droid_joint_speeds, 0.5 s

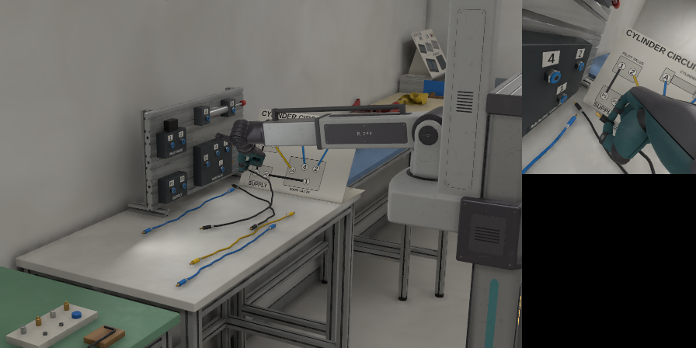R joints 2 83 167 -48 -73 104, 752 -158 93, 25 -15 -96, -2 -99 15, 0, tips 19 39 104, 19 58 103, 7 32 70, -8 29 64, -17 31 56. Torso joints 697. Base. Camera -485 2124 809, 44 -86 -27, -89 -46 0

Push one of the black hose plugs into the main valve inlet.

[0.03, -0.04, 0.007, -0.02, 0.03, -0.01, 1.00, -0.005, -0.020, 0.020, -0.006, 0.020, 0.018, 0.000, 0.000, -0.002, 0.001, -0.001, -0.002, -0.001, 0.000, -0.003, 0.000, 0.000, 0.000, 0.000]
